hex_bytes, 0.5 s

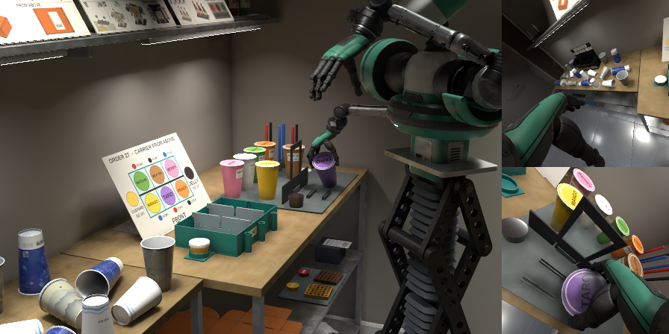R 279 636 2383, 21 98 2, -91 19 38, 81, tips 16 -2 124, 20 96 125, 4 94 125, -13 90 122, -28 93 108. L 196 224 1478, 0 100 0, 93 0 37, 96, tips 15 12 123, 21 -106 124, 4 -106 125, -13 -107 122, -28 -104 102. Base. Camera 754, 0 26 97, 100 1 0

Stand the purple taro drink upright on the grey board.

5E17F57C07F3C497374E67EF80180B800800800800800800807812801800800800800800800800800800000800800800800800800800800800800800800800800800800800800
